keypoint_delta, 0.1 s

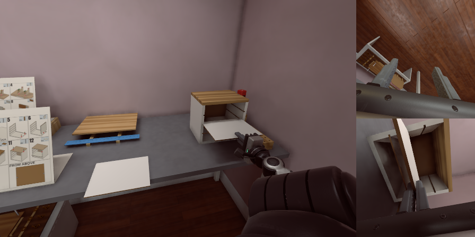R 267 362 584, -21 0 98, 0 -100 0, 4. L -735 286 -193, -13 99 11, -61 1 -79, 70. Base. Head -52 25. Camera 1243, 0 43 90, 100 0 0

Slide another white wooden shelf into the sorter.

R499500503500494500500503500 L500500500 B500500500
